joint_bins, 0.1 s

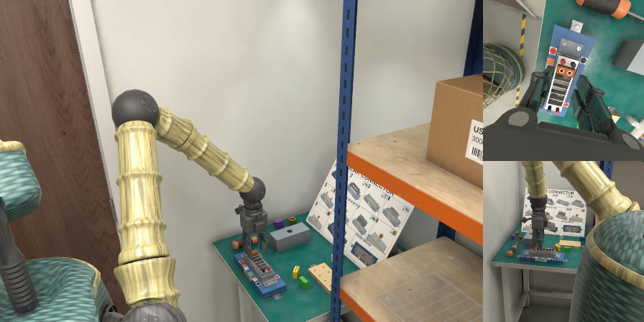R joints 137 -6 -39 115 47 -42 94, 604 -492 97, 0 0 -100, 34 -94 0, 42. Torso joints 562. Camera -611 -378 1009, 90 -6 -43, -10 -99 -6

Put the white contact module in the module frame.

129 129 124 125 125 123 129 97 128
